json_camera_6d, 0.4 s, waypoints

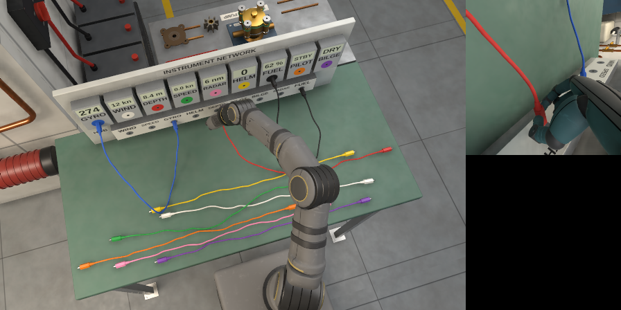R -44 -120 1241, 10 -30 95, -89 40 22, 4, tips 14 26 91, 16 47 93, 5 38 53. Base. Camera 1181, -1 -37 -93
{"arm": {"position": [-0.044, -0.120, 1.241], "rotation": [0.446, 0.865, 0.230, -0.889, 0.399, 0.224], "gripper": 0.004, "thumb": [0.014, 0.026, 0.091], "index": [0.016, 0.047, 0.093], "middle": [0.005, 0.038, 0.053]}, "base": [0.000, 0.000, 0.000]}

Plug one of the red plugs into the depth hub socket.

{"arm": {"position": [-0.047, -0.126, 1.244], "rotation": [0.446, 0.865, 0.230, -0.889, 0.399, 0.223], "gripper": 0.000, "thumb": [0.015, 0.033, 0.088], "index": [0.017, 0.041, 0.090], "middle": [0.005, 0.037, 0.053]}, "base": [0.000, 0.000, 0.000]}
